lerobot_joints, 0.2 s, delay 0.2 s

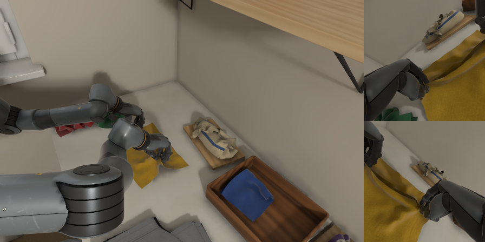R joints 82 35 -106 101 32 -53 100, 574 51 64, 4 1 -100, 97 23 5, 0, tips 17 42 121, 24 57 124, 6 59 124, -13 54 121. L joints 2 25 -18 113 2 -74 38, 543 253 44, 3 0 -100, -98 -19 -3, 0, tips 17 -42 121, 24 -57 124, 6 -59 124, -13 -55 121. Torso joints 651. Camera 405 -538 740, 31 70 -64, 92 -38 3
{"right_j1.pos": 82.3, "right_j2.pos": 35.4, "right_j3.pos": -105.7, "right_j4.pos": 101.1, "right_j5.pos": 31.8, "right_j6.pos": -53.4, "right_j7.pos": 100.4, "right_grip.pos": 0, "right_thumb_x.pos": 17.1, "right_thumb_y.pos": 41.9, "right_thumb_z.pos": 121.4, "right_index_x.pos": 24.4, "right_index_y.pos": 57.1, "right_index_z.pos": 124.2, "right_middle_x.pos": 5.6, "right_middle_y.pos": 59.0, "right_middle_z.pos": 124.1, "right_ring_x.pos": -13.1, "right_ring_y.pos": 53.5, "right_ring_z.pos": 121.3, "left_j1.pos": 1.6, "left_j2.pos": 25.1, "left_j3.pos": -18.3, "left_j4.pos": 113.5, "left_j5.pos": 2.0, "left_j6.pos": -74.2, "left_j7.pos": 38.4, "left_grip.pos": 0, "left_thumb_x.pos": 17.4, "left_thumb_y.pos": -41.9, "left_thumb_z.pos": 121.3, "left_index_x.pos": 24.4, "left_index_y.pos": -57.3, "left_index_z.pos": 123.9, "left_middle_x.pos": 5.6, "left_middle_y.pos": -58.6, "left_middle_z.pos": 123.8, "left_ring_x.pos": -13.2, "left_ring_y.pos": -54.6, "left_ring_z.pos": 121.1, "t1.pos": 650.8}

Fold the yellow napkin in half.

{"right_j1.pos": 86.0, "right_j2.pos": 38.6, "right_j3.pos": -103.6, "right_j4.pos": 105.1, "right_j5.pos": 36.7, "right_j6.pos": -55.0, "right_j7.pos": 97.7, "right_grip.pos": 0, "right_thumb_x.pos": 19.1, "right_thumb_y.pos": 55.1, "right_thumb_z.pos": 116.1, "right_index_x.pos": 23.5, "right_index_y.pos": 48.0, "right_index_z.pos": 120.8, "right_middle_x.pos": 5.6, "right_middle_y.pos": 53.3, "right_middle_z.pos": 121.8, "right_ring_x.pos": -13.3, "right_ring_y.pos": 53.9, "right_ring_z.pos": 121.3, "left_j1.pos": 4.7, "left_j2.pos": 25.7, "left_j3.pos": -16.2, "left_j4.pos": 117.5, "left_j5.pos": 4.7, "left_j6.pos": -81.1, "left_j7.pos": 37.0, "left_grip.pos": 0, "left_thumb_x.pos": 18.5, "left_thumb_y.pos": -54.6, "left_thumb_z.pos": 116.2, "left_index_x.pos": 23.4, "left_index_y.pos": -47.4, "left_index_z.pos": 119.9, "left_middle_x.pos": 5.6, "left_middle_y.pos": -52.6, "left_middle_z.pos": 121.8, "left_ring_x.pos": -13.3, "left_ring_y.pos": -53.8, "left_ring_z.pos": 121.1, "t1.pos": 650.0}
